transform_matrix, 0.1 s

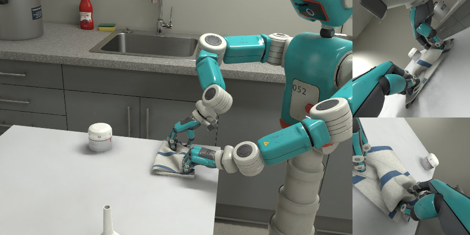R 436 -108 932, 12 5 -99, 78 -62 6, 19, tips 11 18 81, 14 47 82, 3 48 82, -9 43 81, -18 43 72. L 476 -28 932, 24 -52 -82, -45 69 -57, 0, tips 8 -33 81, 14 -30 82, 1 -31 84, -9 -29 81, -17 -30 72. Camera 996 592 1452, -55 -71 -43, -80 60 4
right matrix: 0.611 0.783 0.115 0.436 0.783 -0.619 0.052 -0.108 0.112 0.058 -0.992 0.932; gripper: 0.019; thumb: 0.011 0.018 0.081; index: 0.014 0.047 0.082; middle: 0.003 0.048 0.082; ring: -0.009 0.043 0.081; little: -0.018 0.043 0.072
left matrix: -0.860 -0.448 0.245 0.476 -0.506 0.686 -0.523 -0.028 0.066 -0.573 -0.817 0.932; gripper: 0.000; thumb: 0.008 -0.033 0.081; index: 0.014 -0.030 0.082; middle: 0.001 -0.031 0.084; ring: -0.009 -0.029 0.081; little: -0.017 -0.030 0.072

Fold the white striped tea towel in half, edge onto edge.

right matrix: 0.612 0.783 0.114 0.436 0.783 -0.620 0.052 -0.108 0.111 0.057 -0.992 0.928; gripper: 0.022; thumb: 0.010 0.015 0.082; middle: 0.003 0.049 0.082; ring: -0.009 0.042 0.081; little: -0.018 0.044 0.072
left matrix: -0.873 -0.430 0.230 0.478 -0.483 0.698 -0.529 -0.023 0.067 -0.573 -0.817 0.931; thumb: 0.012 -0.046 0.076; index: 0.013 -0.022 0.079; middle: 0.004 -0.024 0.080; ring: -0.009 -0.028 0.081
